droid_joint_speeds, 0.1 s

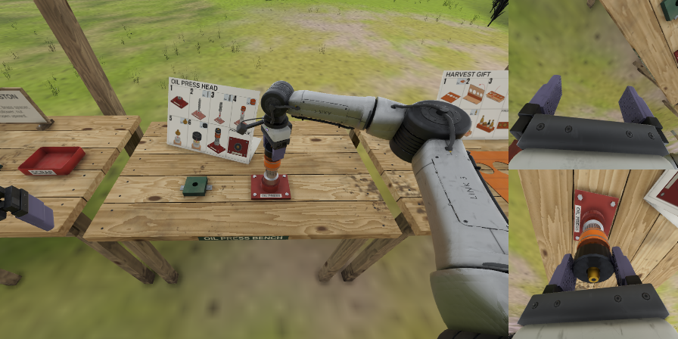R joints 103 56 -104 85 -83 88 -45, 572 -403 978, 0 0 -100, 96 -30 0, 58. L joints 115 35 -98 91 -70 91 52, 552 160 1127, 7 -8 -99, -7 -99 8, 94. Torso joints 258. Base. Head -38 47. Camera 223 -49 1407, 54 -42 -73, -62 -79 0

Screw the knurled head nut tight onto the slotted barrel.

[0.09, 0.01, -0.14, 0.01, 0.07, -0.09, 1.98, 0.49, 0.00, 0.00, 0.00, 0.00, 0.00, 0.00, 0.00, 0.00, 0.000, 0.000, 0.000, 0.00, 0.00, 0.00]
